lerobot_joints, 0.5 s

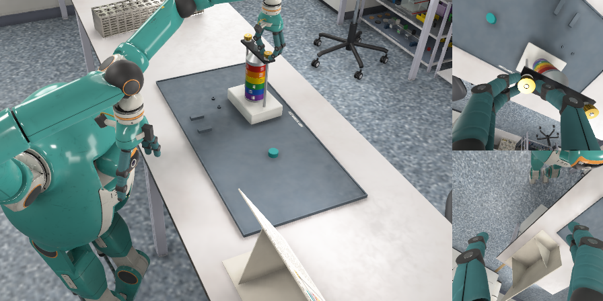R joints -13 146 62 97 -36 99 141, 319 -191 367, 0 0 -100, 1 100 0, 126, tips 0 -75 146, 12 74 147, -12 74 147. L joints 133 96 -109 70 -72 105 157, 414 557 278, 0 0 -100, -94 35 1, 21, tips 0 19 146, 12 -19 147, -12 -18 147. Torso joints 473. Base. Camera 750 -881 1108, -24 72 -65, 95 32 1
{"right_j1.pos": -12.7, "right_j2.pos": 145.9, "right_j3.pos": 62.2, "right_j4.pos": 97.1, "right_j5.pos": -35.9, "right_j6.pos": 99.4, "right_j7.pos": 140.9, "right_grip.pos": 100, "right_thumb_x.pos": 0.0, "right_thumb_y.pos": -74.9, "right_thumb_z.pos": 145.6, "right_index_x.pos": 11.5, "right_index_y.pos": 73.6, "right_index_z.pos": 146.7, "right_middle_x.pos": -11.5, "right_middle_y.pos": 73.6, "right_middle_z.pos": 146.7, "left_j1.pos": 132.5, "left_j2.pos": 96.2, "left_j3.pos": -109.4, "left_j4.pos": 69.7, "left_j5.pos": -71.6, "left_j6.pos": 105.4, "left_j7.pos": 156.8, "left_grip.pos": 16, "left_thumb_x.pos": 0.0, "left_thumb_y.pos": 19.3, "left_thumb_z.pos": 146.3, "left_index_x.pos": 11.5, "left_index_y.pos": -18.8, "left_index_z.pos": 147.1, "left_middle_x.pos": -11.5, "left_middle_y.pos": -18.3, "left_middle_z.pos": 146.7, "t1.pos": 473.5, "forward.pos": 0.0, "left.pos": 0.0, "turn_left.pos": 0.0}

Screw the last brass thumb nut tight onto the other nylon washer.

{"right_j1.pos": -12.4, "right_j2.pos": 145.8, "right_j3.pos": 62.3, "right_j4.pos": 97.2, "right_j5.pos": -35.8, "right_j6.pos": 99.5, "right_j7.pos": 141.1, "right_grip.pos": 100, "right_thumb_x.pos": 0.0, "right_thumb_y.pos": -74.9, "right_thumb_z.pos": 145.6, "right_index_x.pos": 11.5, "right_index_y.pos": 73.6, "right_index_z.pos": 146.8, "right_middle_x.pos": -11.5, "right_middle_y.pos": 73.6, "right_middle_z.pos": 146.8, "left_j1.pos": 131.3, "left_j2.pos": 96.1, "left_j3.pos": -107.7, "left_j4.pos": 68.8, "left_j5.pos": -71.9, "left_j6.pos": 105.8, "left_j7.pos": 90.9, "left_grip.pos": 2, "left_thumb_x.pos": 0.0, "left_thumb_y.pos": -5.9, "left_thumb_z.pos": 133.6, "left_index_x.pos": 11.5, "left_index_y.pos": 0.1, "left_index_z.pos": 138.8, "left_middle_x.pos": -11.5, "left_middle_y.pos": 0.4, "left_middle_z.pos": 138.5, "t1.pos": 472.8, "forward.pos": 0.1, "left.pos": -0.1, "turn_left.pos": 0.0}
